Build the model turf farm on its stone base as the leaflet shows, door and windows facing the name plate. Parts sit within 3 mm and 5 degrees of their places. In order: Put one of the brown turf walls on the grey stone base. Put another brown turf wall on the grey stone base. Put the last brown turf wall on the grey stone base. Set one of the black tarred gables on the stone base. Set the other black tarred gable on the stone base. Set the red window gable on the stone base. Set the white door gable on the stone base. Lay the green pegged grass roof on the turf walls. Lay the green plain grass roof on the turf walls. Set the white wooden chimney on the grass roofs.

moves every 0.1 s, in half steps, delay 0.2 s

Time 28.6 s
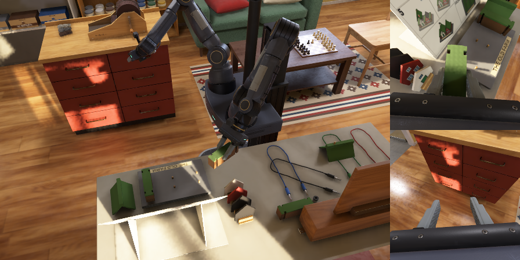C544 R405735640449564557575500567056e480663660 L518746463448573456435500576036e583647532

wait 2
L500498500
L495498497
L489498493500498500500
L481498489500494500500
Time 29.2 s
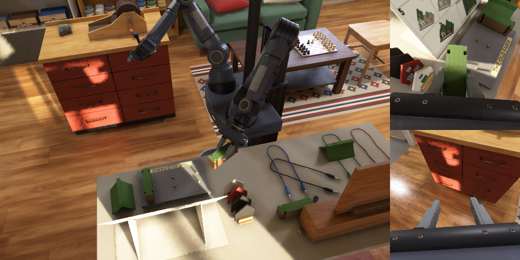C544 R405735640449564557575500567056e480663660 L518746463448573455435500576036e583647531

L472498487500492500500
L463498486500492500500
L455500485500492500500
L443502487500490503500e472500443
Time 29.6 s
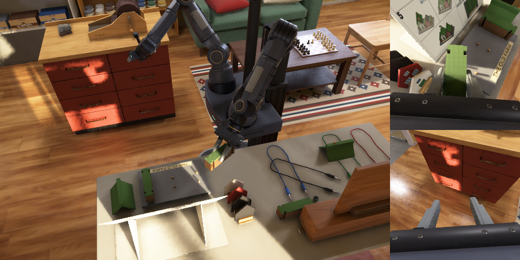C544 R405735640449564557575500567056e480663660 L513746460450573454432500573036e579646527

L443504492500488503500e480506437
L448504499500490500500e476506442
L441506504500490500500e462506443
L426512510500486500500
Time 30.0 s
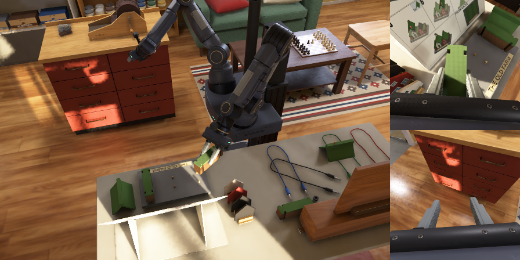C544 R405735640449564557575500567056e480663660 L502747457454573450426500568036e573646515

L415516522500484500500
L412516537500486500500
L412514550498488501500e403516465
L415506563498490501500e403514485
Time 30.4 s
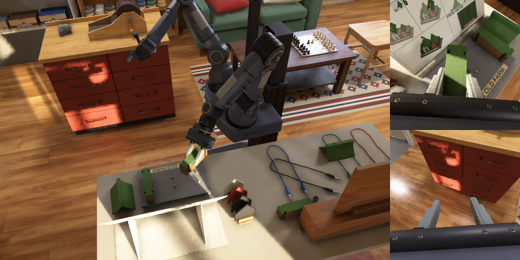C544 R405735640449564557575500567056e480663660 L485750460459574446420500560036e560647502

L422494575e420510503
L432482585e440504515
L447470584501504502500e460498524
L460462581e477494526
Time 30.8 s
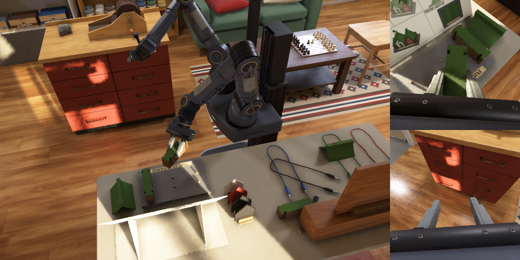C544 R405735640449564557575500567056e480663660 L466751473464573442416500554036e540650498

L472460577500504500500e486496524
L480466567500504500500e491496520
L489470553500504500500e495496517
L494478541e497496512
